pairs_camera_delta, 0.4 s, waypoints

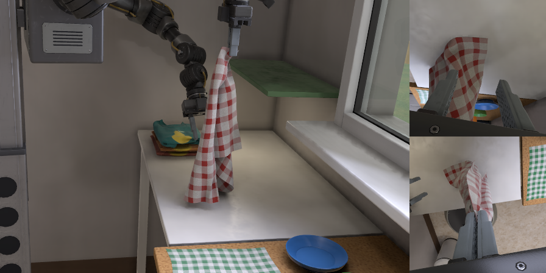R 73 -227 1260, -8 94 32, 28 33 -90, 3. L -1 -6 1559, 18 96 -23, 96 -12 25, 50. Base. Camera 1386, 8 -94 -32

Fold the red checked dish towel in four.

R: position x=+4 y=-1 z=-13 rotation rx=+1.4 ry=-16.8 rz=-5.8 grip=-1 | L: position x=+5 y=-8 z=-23 rotation rx=-7.3 ry=+0.7 rz=+0.3 | base forward=+0 left=+0 turn_left=+0.0
